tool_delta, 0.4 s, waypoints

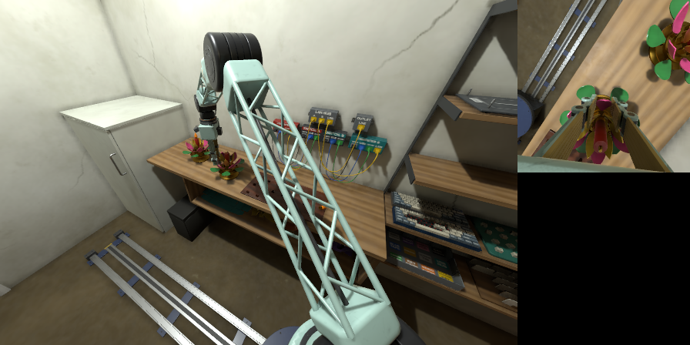R -259 569 896, 2 100 3, 3 -3 100, 36. Base. Head -20 37. Camera 682, 0 60 80, 100 0 0

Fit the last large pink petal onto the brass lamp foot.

R500500504501500500497 B500500500
